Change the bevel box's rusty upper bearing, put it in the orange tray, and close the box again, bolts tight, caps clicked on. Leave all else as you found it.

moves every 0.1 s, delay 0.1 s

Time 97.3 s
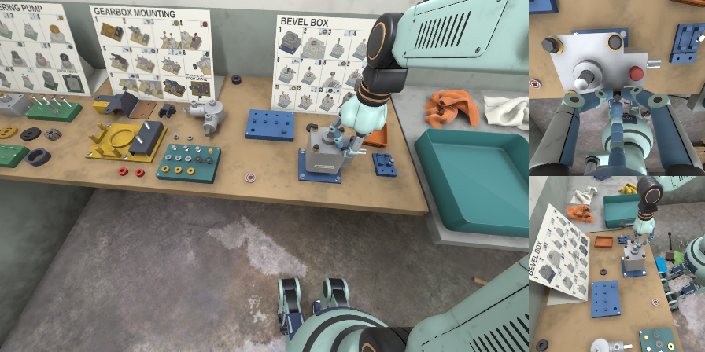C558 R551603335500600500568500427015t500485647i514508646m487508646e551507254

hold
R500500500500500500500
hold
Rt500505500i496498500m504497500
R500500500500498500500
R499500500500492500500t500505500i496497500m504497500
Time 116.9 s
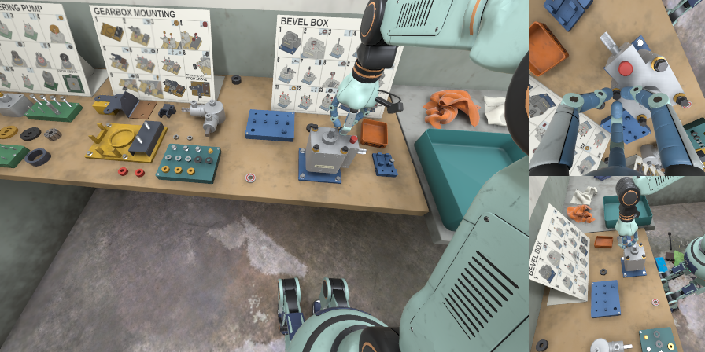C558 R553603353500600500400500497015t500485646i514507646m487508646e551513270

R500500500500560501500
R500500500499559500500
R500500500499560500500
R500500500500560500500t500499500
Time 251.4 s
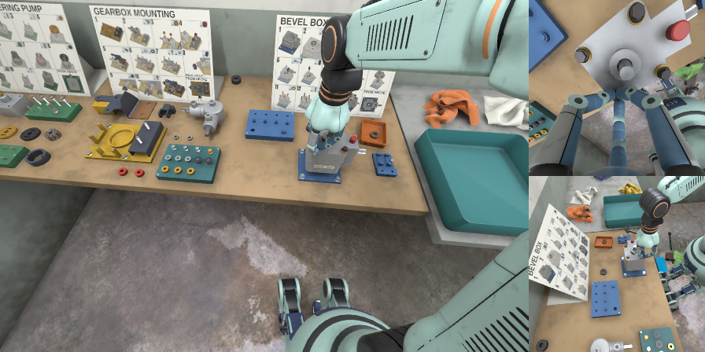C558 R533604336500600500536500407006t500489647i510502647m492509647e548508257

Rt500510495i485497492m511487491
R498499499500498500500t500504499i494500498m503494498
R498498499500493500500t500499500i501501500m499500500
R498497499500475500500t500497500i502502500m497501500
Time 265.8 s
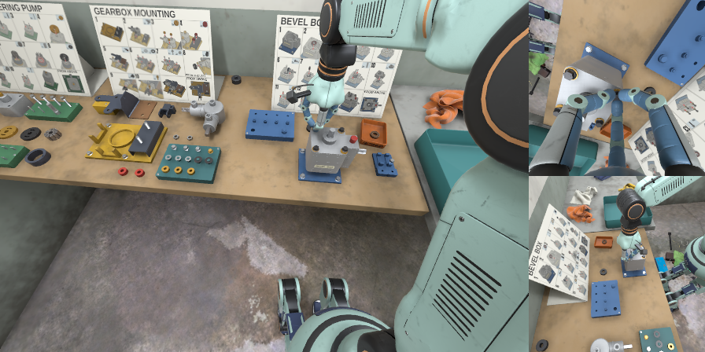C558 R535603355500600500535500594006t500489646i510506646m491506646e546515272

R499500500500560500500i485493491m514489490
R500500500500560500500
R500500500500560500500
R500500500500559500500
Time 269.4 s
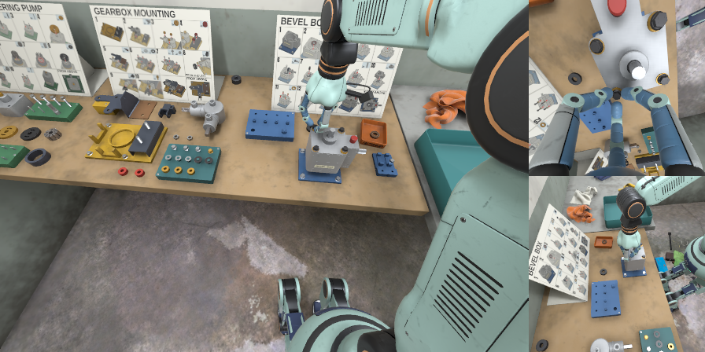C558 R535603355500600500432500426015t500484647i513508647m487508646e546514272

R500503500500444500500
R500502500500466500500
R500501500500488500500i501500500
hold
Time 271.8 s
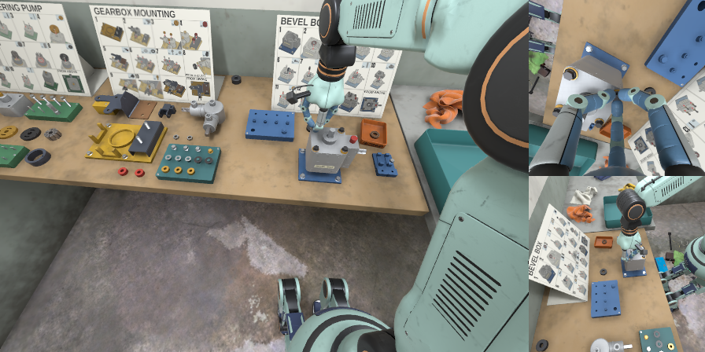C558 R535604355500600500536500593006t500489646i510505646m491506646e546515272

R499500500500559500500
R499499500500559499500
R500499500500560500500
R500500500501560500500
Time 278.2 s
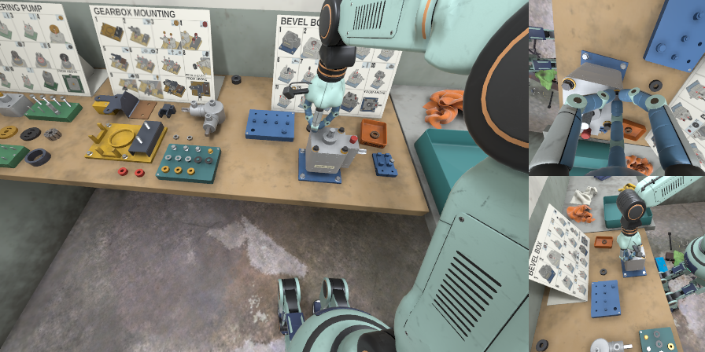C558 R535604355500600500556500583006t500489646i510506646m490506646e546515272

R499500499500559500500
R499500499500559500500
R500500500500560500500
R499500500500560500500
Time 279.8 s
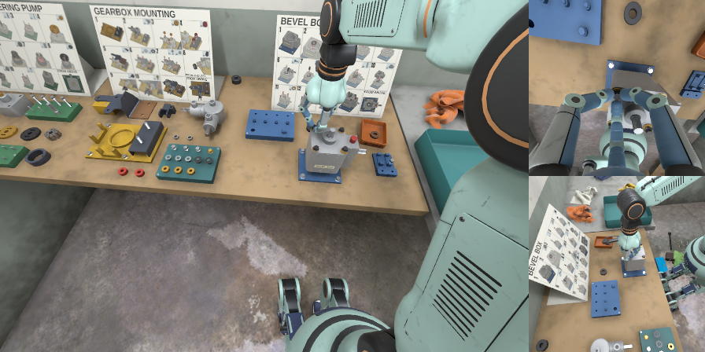C558 R534603355500600500596500474011t500486646i512508646m488506646e546514272

R500500500499441500500
R500500500500441500500
R500500500500440500500m499501500
R501500500500440500500t500499500i501500500
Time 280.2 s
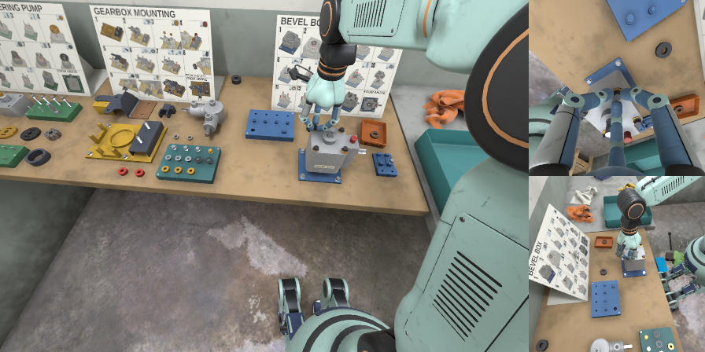C558 R534603355500600500581500558012t500486646i512507646m488506646e546514272

R500500500500440500500m499501500
R500500500500440500500
R500500500500441500500
R500500500500441500500
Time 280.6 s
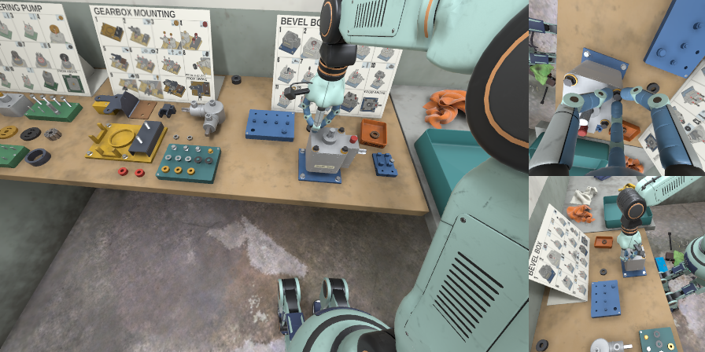C558 R535603355500600500506500600014t500485646i513507646m487507646e546514272

R500500500500440500500
R500500500500440500500
R500500500500440499500
R500500500500440499500
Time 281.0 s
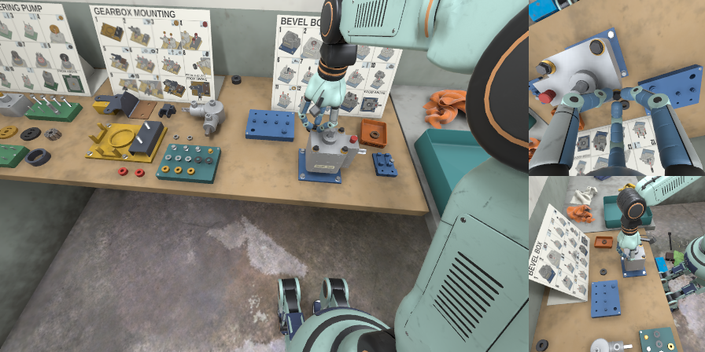C558 R535603355500600500426500567014t500485646i513507646m487508646e546514272

R500500500500441500500
R500500500500441500500
R500500500500440500500
R500500500500441500500
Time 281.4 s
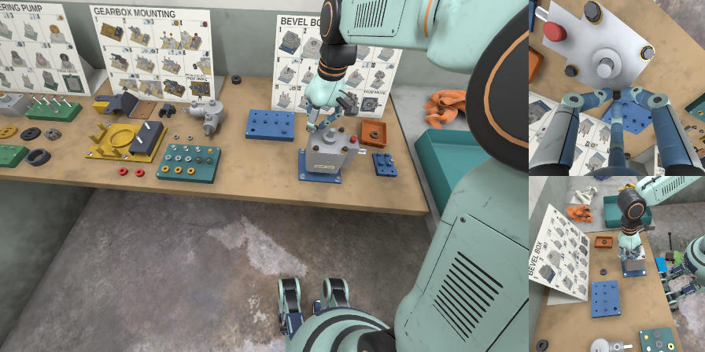C558 R535603355500600500401500484014t500485646i513507646m487508646e546514272

R500500500500441500500
R500500500500440500500
R500502500500441500500
R500503500500445500500
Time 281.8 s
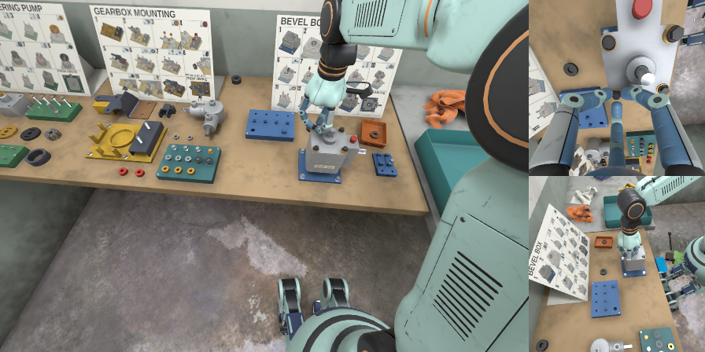C558 R535603355500600500441500419014t500485646i513507646m487508646e546514272

R500502500500466500500
R500501500501487500500i502501501
hold
hold
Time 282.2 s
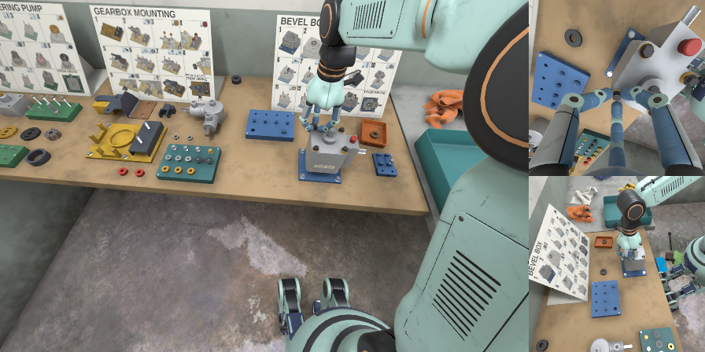C558 R534604355500600500491500400015t500485646i514508646m487508646e546514272

R500500500500502500500t500504500i496498500m504498500
R500500500500508500500
R500500500500526500500t500504500i495497500m504498500
R500500500500544500500t500499500i499500500m504497500
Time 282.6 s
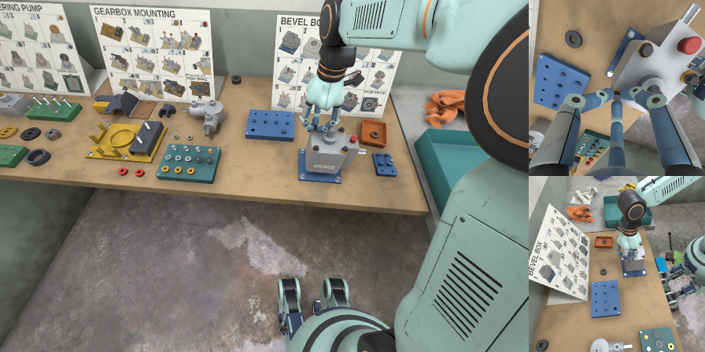C558 R535604355500600500480500402010t500487647i512507647m489506647e546514272

R500500500499552500500t500504498i493497497m505496497
R500500500499554500500t500510495i487494492m511493492
R501501500500555500500t500514493i483491489m515490489
R500500500500554500500
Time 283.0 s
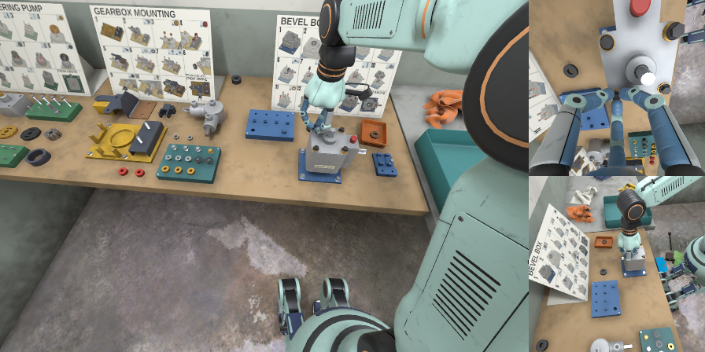C558 R535604355500600500418500443007t500488646i510506647m491506646e546515272

R500499500500555500500
R500500500500554500500
R500500499500554500500
R500500499500553500500
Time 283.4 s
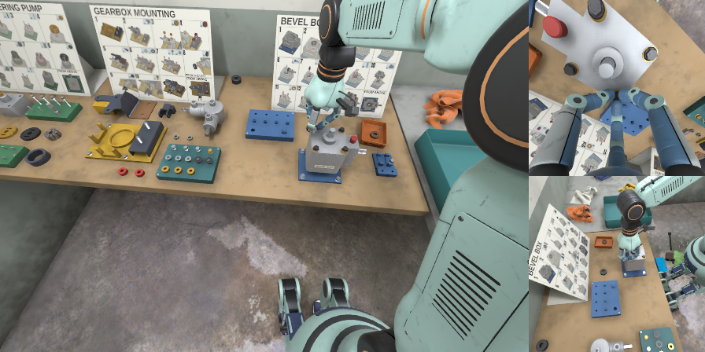C558 R535604355500600500402500521006t500488646i510506646m491505646e546515272

R500500499500555500500
R500499499500555500500
R500499499500555500500
R500500499500554500500
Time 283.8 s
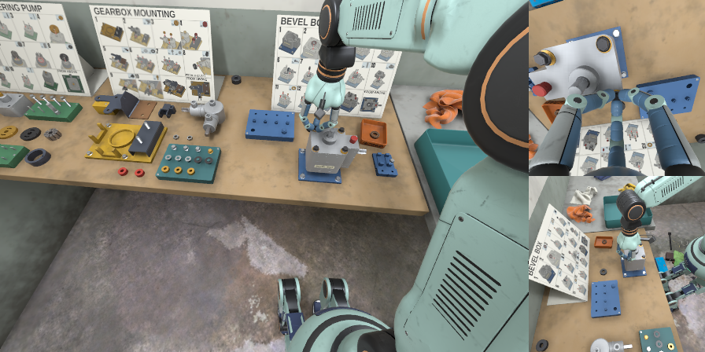C558 R535604355500600500449500586006t500488646i509506646m490505646e546515272

R500500499500554501500
R500499499500555501500
R500499499500555500500
R499500499500554500500
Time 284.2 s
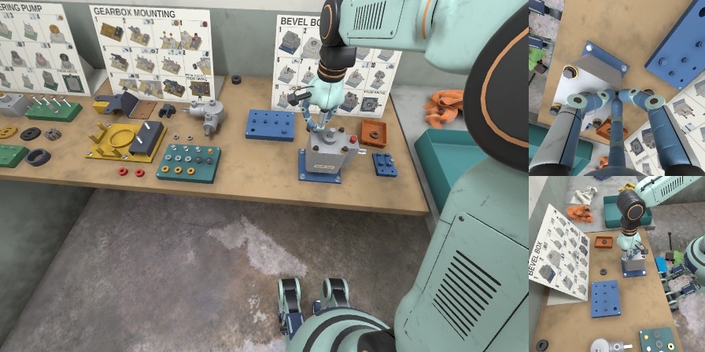C558 R535604355500600500528500596006t500489646i510506646m490506646e546515272

R499500499500554500500
R500499499500553500500
R499499500500545500500
R499499500500538500500
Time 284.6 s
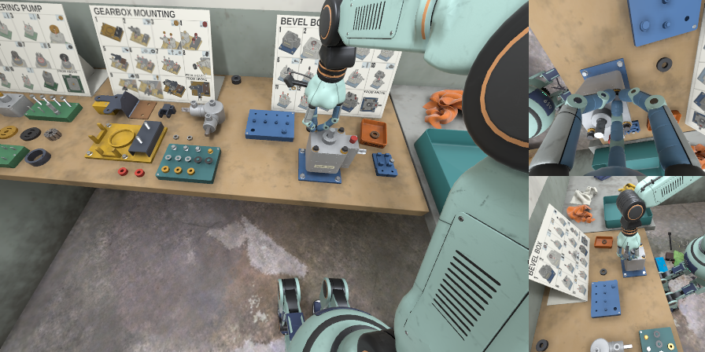C558 R535604355500600500588500548006t500489646i510506646m491506646e546515272

R500500499500533500500i486490491
R499500499500532500500
R499499500500532500500
R500499500500532500500
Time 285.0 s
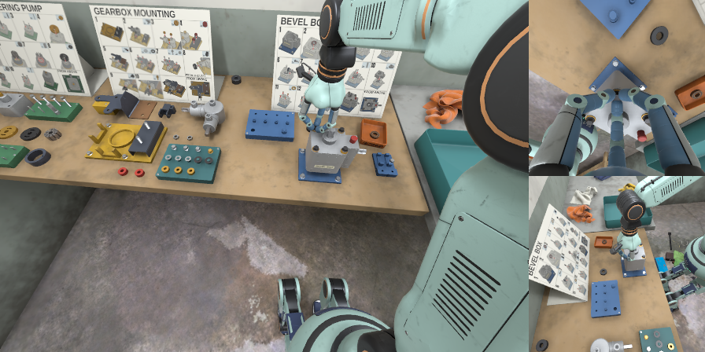C558 R535604355500600500600500499006t500489646i510506646m491506646e546515273

R500500500501532500500
R499500500501532500500
R499499500500532500500t500510495i487493492m512490492
R500499500500533500500i486494492m511489492
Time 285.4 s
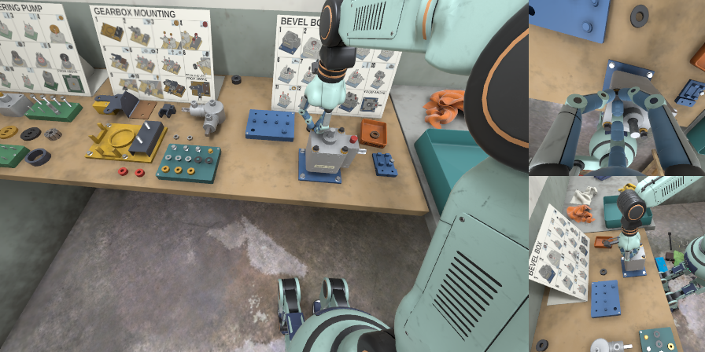C558 R535604355500600500588500453007t500489646i511505647m492507646e546515272

R500500500500533500500i484494491m512488491
R500500500500530500500t500509496i486495493m509489493
R500500500500519500500t500510495i484495492m510488492
R500499500500507500500t500512494i483495491m511487491
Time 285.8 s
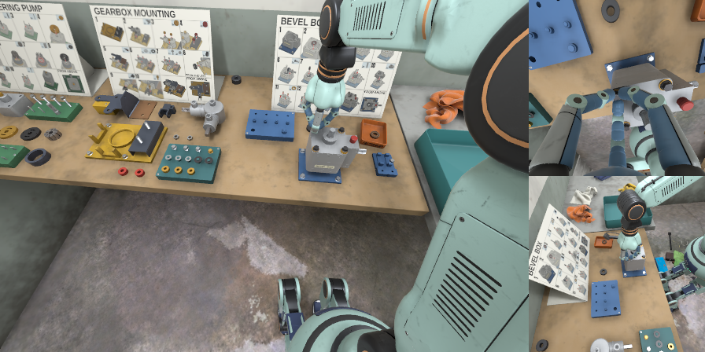C558 R535604355500600500559500419007t500488646i512504647m492507646e546514272

Rt500513493i481495489m512486490
hold
Rt500509495i486496492m510491493
R500499500500498500500t500503499i495499498m503496498
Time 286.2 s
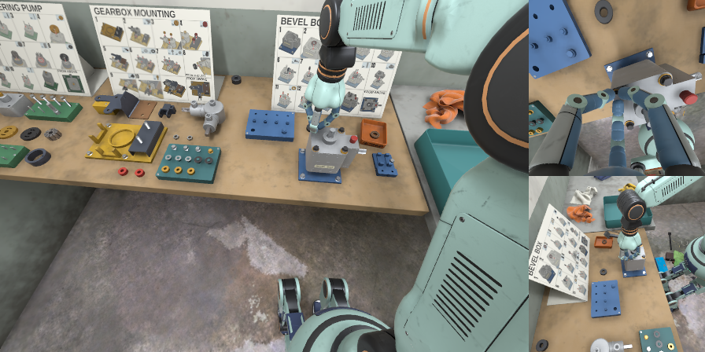C558 R535604354500600500557500418007t500488646i512504647m492507646e546514272

R500498500500494500500t500499500i501500500m499500500
R500499500500481500500t500497500i503501500m497501500
R500500500500470500500t500497500i502501500
R500501500500478500500
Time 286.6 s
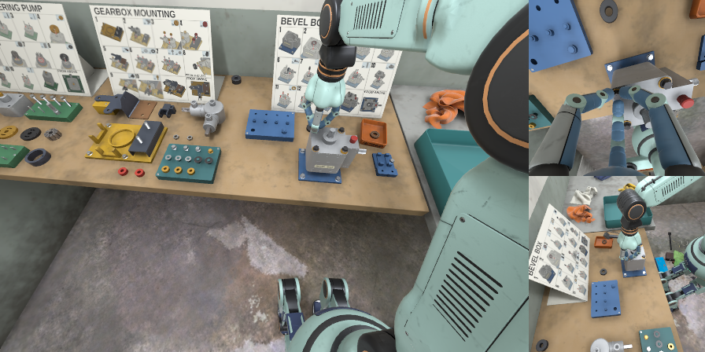C558 R535604355500600500572500431012t500486646i514505647m490508646e546514272

Ri500501500m498501500
Ri500502500m497500501
Ri499502500
Rt500505500i494499500m503497501
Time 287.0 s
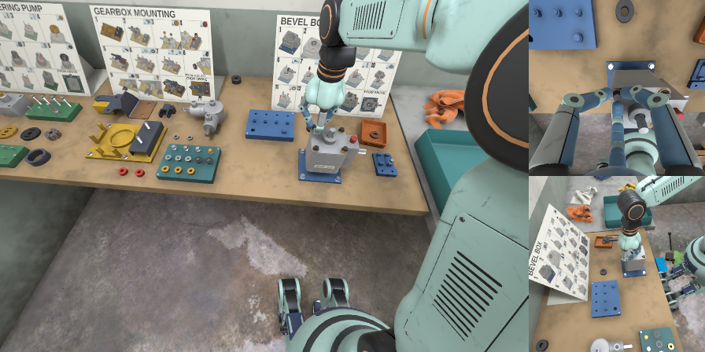C558 R535604355500600500581500441015t500484647i514507647m487508647e546514272

R500500500500501500500m504497500
R500500501500502500500t500505500i495497500m505496500
R500500500500502500500t500500499i499500499
R500501500500504500500t500509495i488493492m511493493
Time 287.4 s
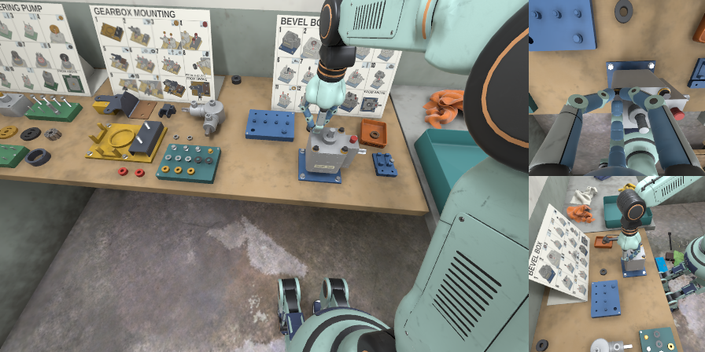C558 R535604355500600500579500439009t500487647i512507648m490506648e546514272

R500501500500510500500t500516491i479488486m519489486
R500500500500516500500t500517491i478488485m520488485
R500500500500519500500i479489486
R500500500500520500500i478490486
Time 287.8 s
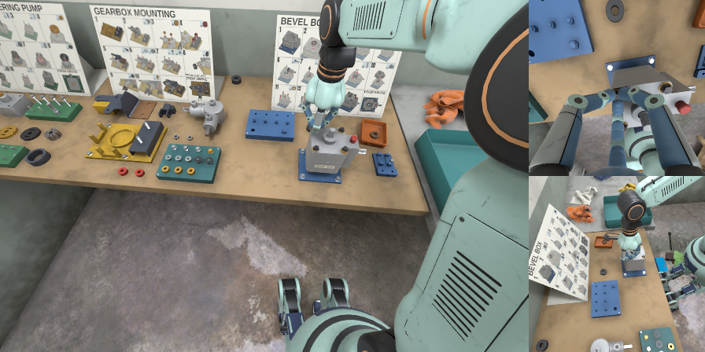C558 R535604355500600500565500424006t500489646i512504647m492507647e546514272

R500500500500520500500m518486486
R501500500500519500500t500517490i474490484m519484484
R501500500500519500500t500519489i471490481m521482482
R501500500500519500500t500522487i468490478m522480480
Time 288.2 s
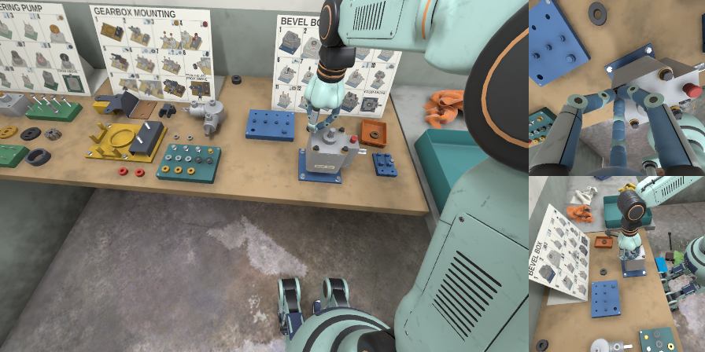C558 R534604355500600500541500409007t500489646i513502647m494508646e546514272

R501500500500512500500m521479480
Ri467492478
Rm520477480
Rt501521487i466493478m520476480
Rt501517491i474491484m518484485
R502499500t500506497i490498496m506493496
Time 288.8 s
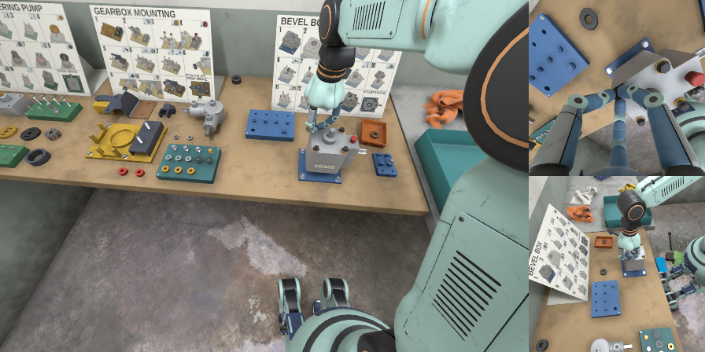C558 R534604355500600500531500405008t500489646i513502647m494509646e546515272

R502498500500498500500t500499500i501501500m499501500
R501495500500486500500t500497500i503502500m497502500
R501492500500471500500t500497500i503502500m497502500
R501490499500457500500
R501488499500449500500t500499500i500502500m496499500
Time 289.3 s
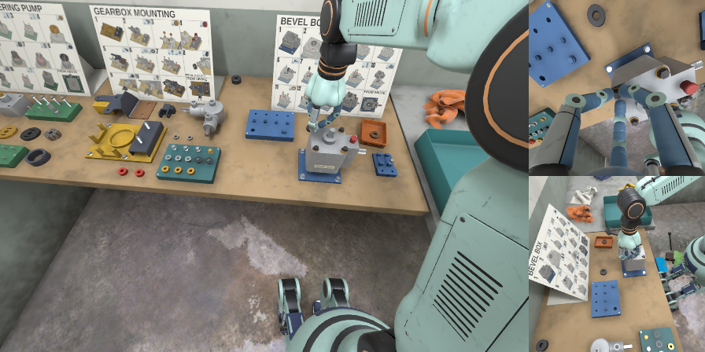C558 R535602355500600500558500419014t500485647i516503647m491511646e546514272

R501486498500446500500i498503500m496498500
R502485497500445500500i498503500m496498500
R505485495500444500500t500499500m498498500
R507487493500445500500i499501500
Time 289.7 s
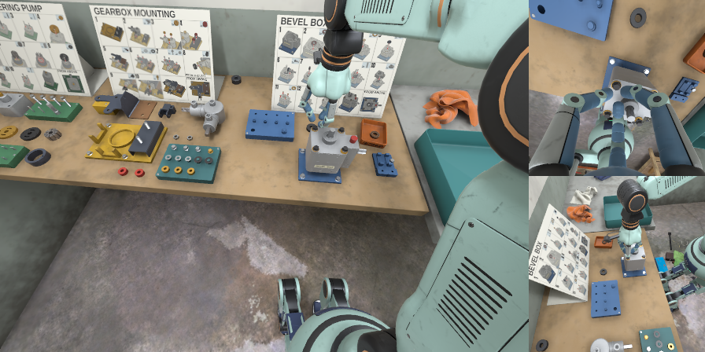C558 R535596353500600500599500487015t500485647i515507647m487509646e547513269

R508489490500444500500
R508492489500444500500
R510495488500444500500i500501500
R511498487500445500500
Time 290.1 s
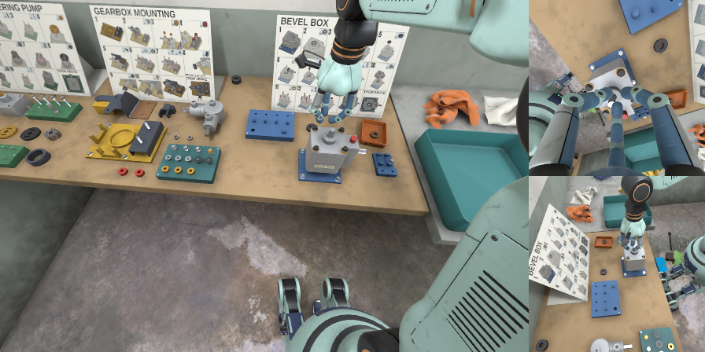C558 R539591349500600500576500565016t500484647i514507647m487508646e549510263

R513499485500445499500
R513500484500444499500
R513500484499444500500
R512501485499444500500
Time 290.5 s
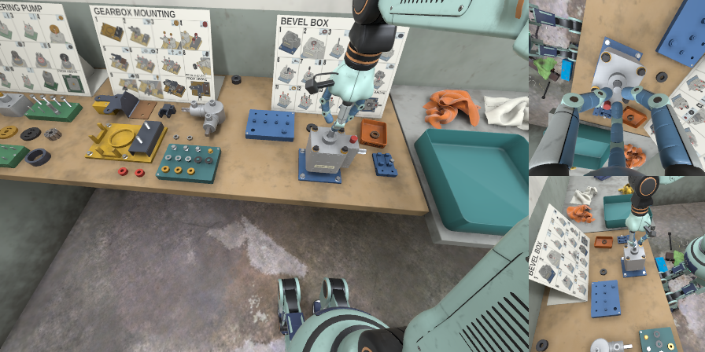C558 R544591343500600501503499600016t500484647i514508647m487508646e550507257

R510504487500444499500
R509507489500444499500
R508510491499444500500
R507512492499444500500
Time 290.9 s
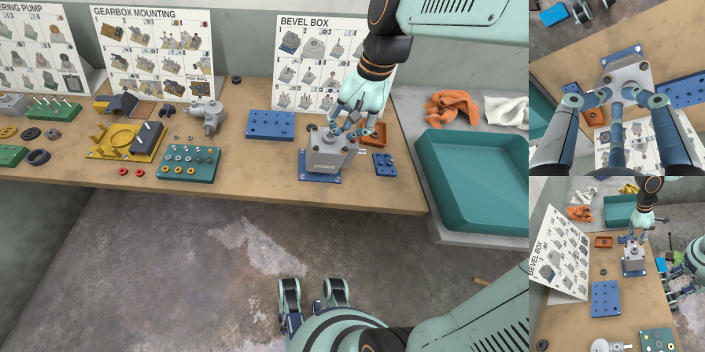C558 R549593337500600500428500569016t500484647i514508647m487508646e551506253

R505513494500444500500
R504513495500444500500
R502512497500445499500
R501510499500445499500
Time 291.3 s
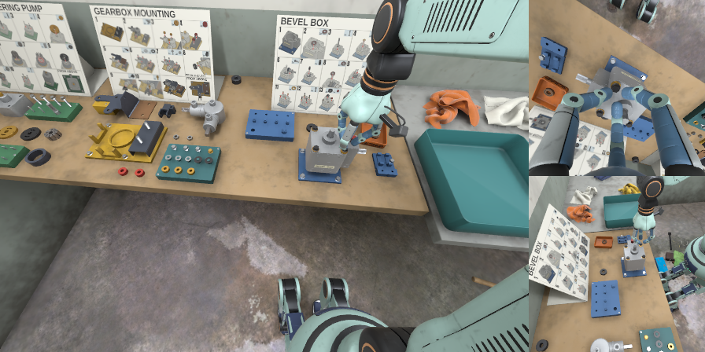C558 R551599335500600500400500493016t500484647i514508647m487508646e551506253

R500508500500444500500
R500506500500445500500
R500505500500455500500
R500504500500466500500
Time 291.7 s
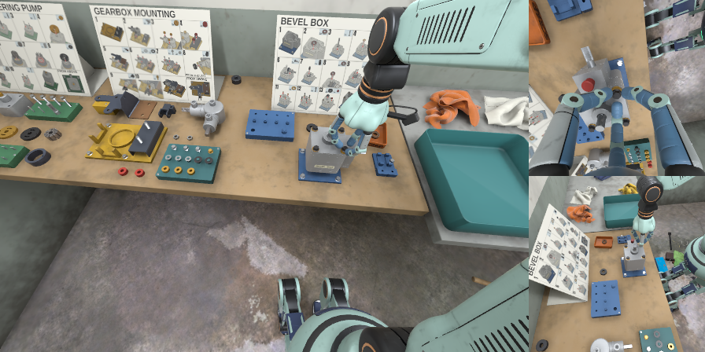C558 R551602334500600500437500423016t500484647i514508647m487508646e551506254

R500502500500481500500
hold
hold
R500500500500502500500t500505500i495497500m504497500
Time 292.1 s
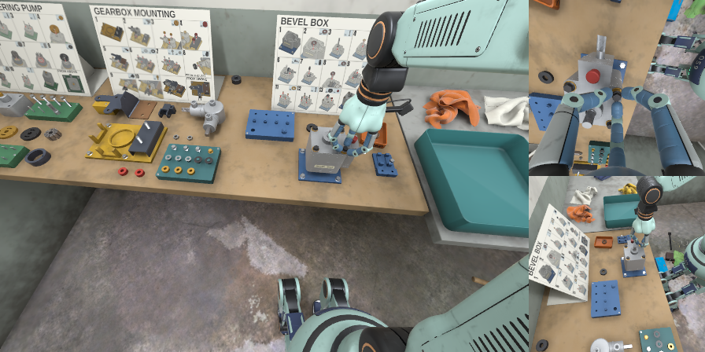C558 R551603334500600500457500410016t500484647i514508647m487508646e551506254

R500500500500508500500
R500500500500528500500t500505500i495497499
R500500500501548500500t500500499i499499499
R500501500501557500500t500506497i492496496m506496497
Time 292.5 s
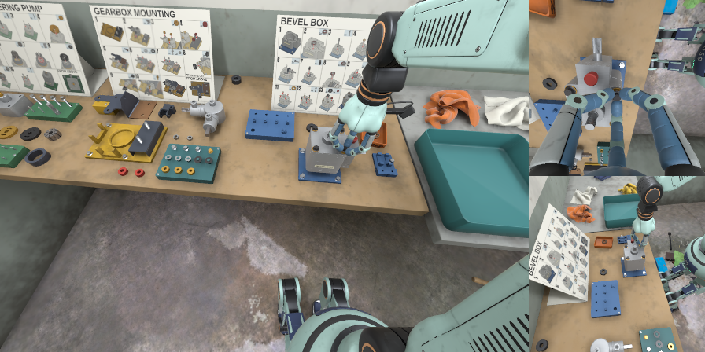C558 R551603334500600500433500426009t500487647i511506648m489507647e551506254

R500501500500559500500t500510495i486493492m512493493
R500500500500559501500t500514493i482491489m516490489
R500500500500559501500
R500500500500560500500
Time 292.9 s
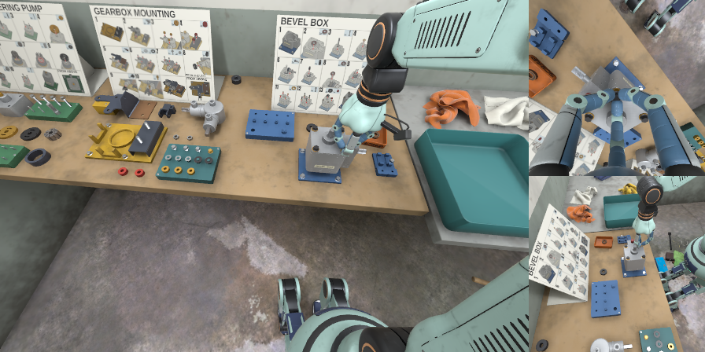C558 R551603334500600500400500505006t500488646i510505647m491506646e551506254

R500500500500559500500
R500499500500560500500
R500499500500561500500
R500500500500559500500
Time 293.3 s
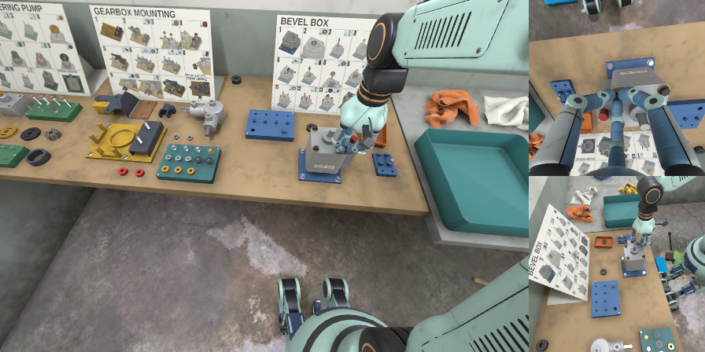C558 R551603335500600500441500581006t500488646i510505646m491506646e551506254

R500500499500560501500
R500499500500559501500
R500499500500559500500
R500500500500559500500
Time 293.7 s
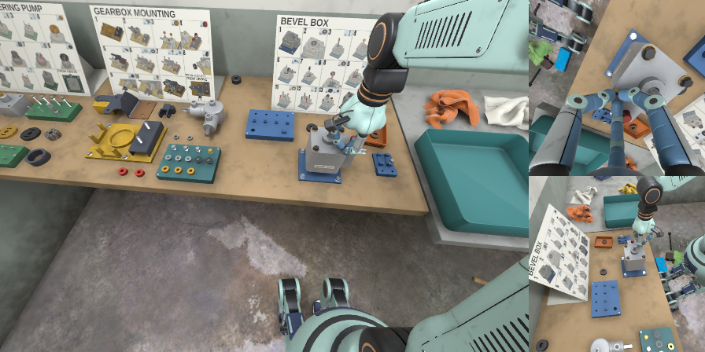C558 R551603334500600500526500597006t500489646i510505647m491506646e551506254

R500500500500560500500
R500500500500559500500
R500500500500560500500
R500499500500560500500
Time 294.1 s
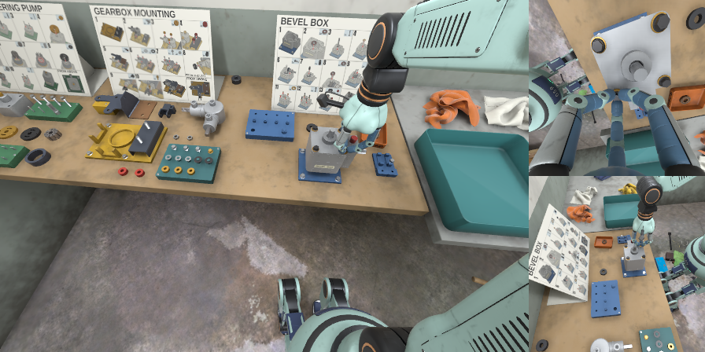C558 R551603335500600500592500540006t500489646i510505646m491506646e551507254

R500500500500559500500
R500500500500560500500m514489490
R500499500500559500500
R500500500500559500500
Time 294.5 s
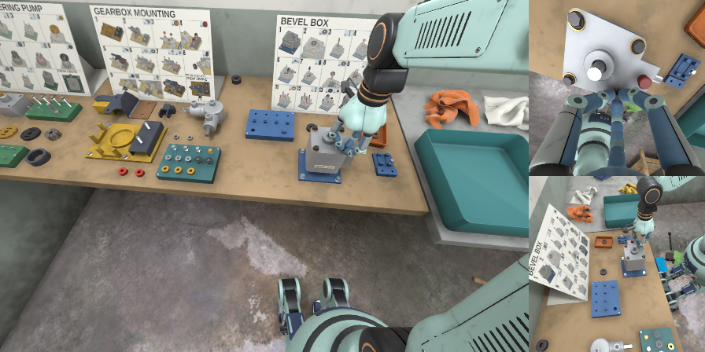C558 R551603334500600500589500454006t500489646i510505646m490506646e551507254

R500500500500556499500
R500499500500535499500
R499500500500512500500
Rt500511495i486493492m513492492
